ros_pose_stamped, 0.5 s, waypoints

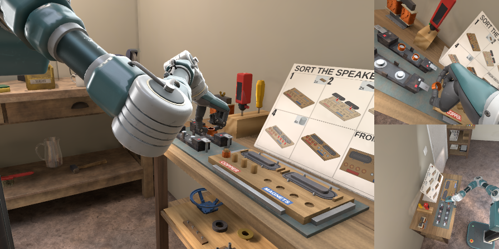R 505 -143 73, 1 0 -100, 100 0 1, 10, tips 17 29 107, 18 63 108, 7 45 65, -10 42 58, -21 41 52. Base. Camera 58 -802 334, 46 84 -28, 88 -48 0
pose: {position: {x: 0.5047, y: -0.1428, z: 0.0731}, orientation: {x: 0.708, y: 0.706, z: 0.004, w: 0.004}}
gripper: {position: 0.0102}
thumb: {thumb_x: 0.0173, thumb_y: 0.0286, thumb_z: 0.1068}
index: {index_x: 0.0176, index_y: 0.0628, index_z: 0.1085}
middle: {middle_x: 0.0067, middle_y: 0.0448, middle_z: 0.0648}
ring: {ring_x: -0.0099, ring_y: 0.0424, ring_z: 0.0576}
little: {little_x: -0.0214, little_y: 0.0408, little_z: 0.0524}
base: {forward: 0.0000, left: 0.0000, turn_left: 0.000}

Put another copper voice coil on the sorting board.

pose: {position: {x: 0.5081, y: -0.2423, z: 0.0643}, orientation: {x: 0.708, y: 0.706, z: 0.003, w: 0.004}}
gripper: {position: 0.0062}
thumb: {thumb_x: 0.0168, thumb_y: 0.0300, thumb_z: 0.1057}
index: {index_x: 0.0190, index_y: 0.0571, index_z: 0.1057}
middle: {middle_x: 0.0067, middle_y: 0.0450, middle_z: 0.0639}
ring: {ring_x: -0.0100, ring_y: 0.0425, ring_z: 0.0576}
little: {little_x: -0.0214, little_y: 0.0413, little_z: 0.0520}
base: {forward: -0.0001, left: 0.0002, turn_left: 0.000}
